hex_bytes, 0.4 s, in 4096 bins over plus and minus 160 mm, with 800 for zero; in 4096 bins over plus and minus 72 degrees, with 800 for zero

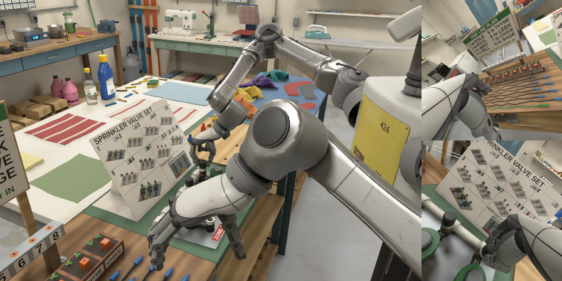R -24 640 1066, 1 100 0, -95 1 31, 18, tips 16 33 134, 26 69 135, 6 67 134, -11 44 66. L -13 387 383, 0 100 0, 100 0 4, 104, tips 9 10 133, 25 -112 135, 7 -113 135, -11 -113 131. Base. Camera 1567, 0 46 89, 100 -1 0

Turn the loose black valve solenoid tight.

80D7FF809802808D32F7D80D85B7CE8007DB7F47FE7E07F28008107C87F47FA806800800800000800800800800800800800800800800800800800800800
